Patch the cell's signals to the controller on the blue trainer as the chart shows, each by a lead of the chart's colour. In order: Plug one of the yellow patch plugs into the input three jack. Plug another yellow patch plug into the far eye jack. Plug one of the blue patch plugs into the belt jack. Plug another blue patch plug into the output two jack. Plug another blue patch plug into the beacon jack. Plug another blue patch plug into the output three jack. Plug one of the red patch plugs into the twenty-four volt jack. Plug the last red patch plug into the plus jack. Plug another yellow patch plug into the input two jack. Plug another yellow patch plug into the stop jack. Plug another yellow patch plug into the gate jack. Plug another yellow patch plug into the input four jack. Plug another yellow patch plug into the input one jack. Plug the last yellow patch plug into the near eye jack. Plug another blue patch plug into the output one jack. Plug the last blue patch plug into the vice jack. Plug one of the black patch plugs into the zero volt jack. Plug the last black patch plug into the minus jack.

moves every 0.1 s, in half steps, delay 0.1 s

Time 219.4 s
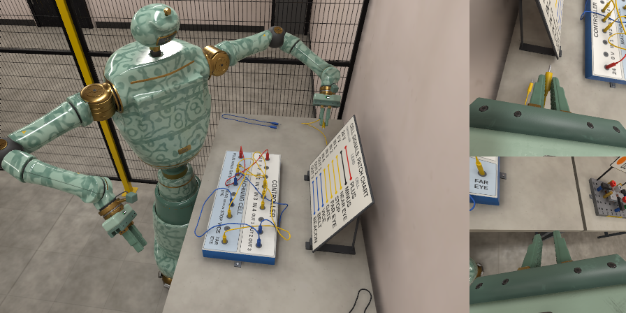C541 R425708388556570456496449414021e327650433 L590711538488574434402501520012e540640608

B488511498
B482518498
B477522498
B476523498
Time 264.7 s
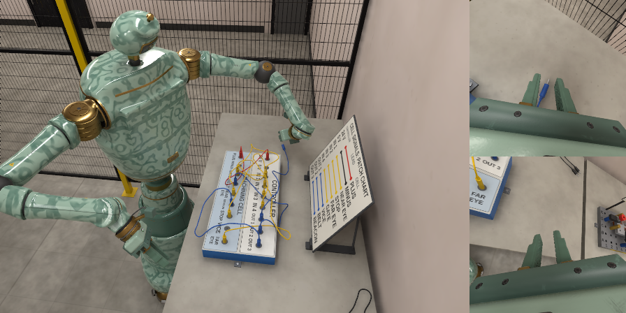C541 R445708376565570471517449416021e339650395 L550738552477570568595501531027e525660564

L500502500
hold
L500502500
L502514496502500499500
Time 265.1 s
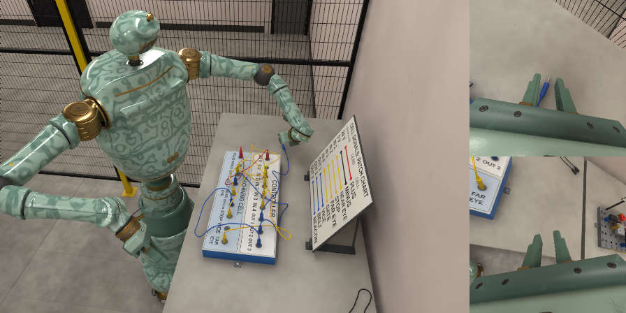C541 R445708376565570471517449416021e339650395 L550741552478570567595501531027e525662564

L503528495
L503538495
L503540495
L502534496
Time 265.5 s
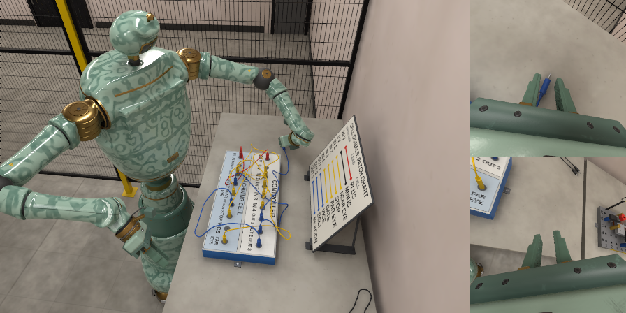C541 R445708376565570471517449416021e339650395 L551747551478570568595500531027e524668559

L500524500
L500516500
L501512502
hold
